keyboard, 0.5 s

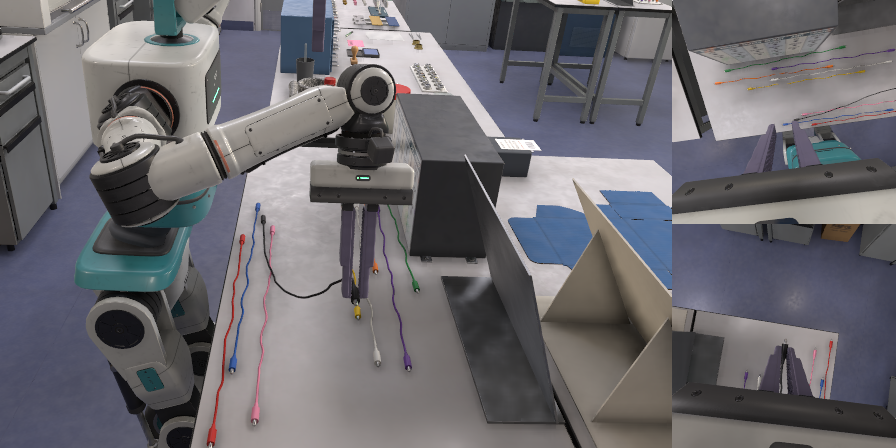R 52 486 706, 1 96 -26, -100 -1 -5, 10. L -21 325 1370, 0 100 0, 3 0 -100, 30. Base. Camera 1593, 3 48 87, 100 -5 0

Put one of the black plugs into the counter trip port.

R> d44 r55 w3 q2 x10
